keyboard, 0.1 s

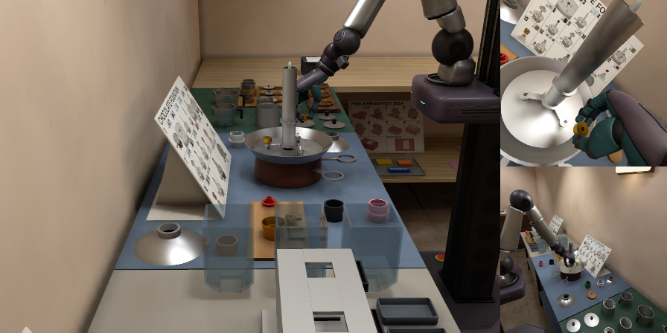R 155 478 1516, 0 100 -1, -100 0 -3, 18, tips 15 30 125, 24 62 125, 6 64 125, -11 43 56, -22 42 51. Base. Camera 642, 0 39 92, 100 1 0

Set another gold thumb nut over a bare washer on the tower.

> a2 f6 s3 x15 index 0 -1 -1
